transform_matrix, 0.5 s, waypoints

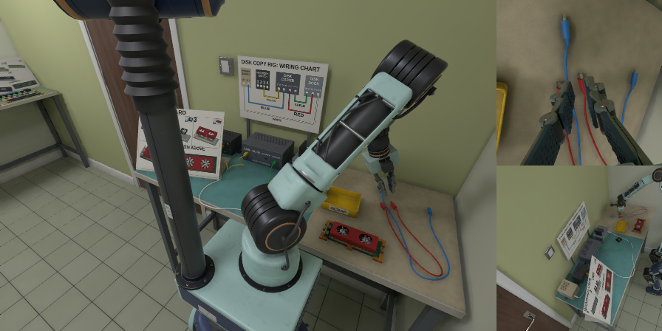R 579 -206 928, 25 -35 -90, 52 -74 43, 17. Base. Camera -300 -156 1527, 70 45 -56, 53 -85 -2
matrix: 0.818 0.519 0.247 0.579 0.575 -0.741 -0.347 -0.206 0.003 0.426 -0.905 0.928; gripper: 0.017
base: 0.000 0.000 0.000

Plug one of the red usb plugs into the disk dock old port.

matrix: 0.813 0.525 0.250 0.570 0.582 -0.736 -0.345 -0.233 0.003 0.426 -0.905 0.880
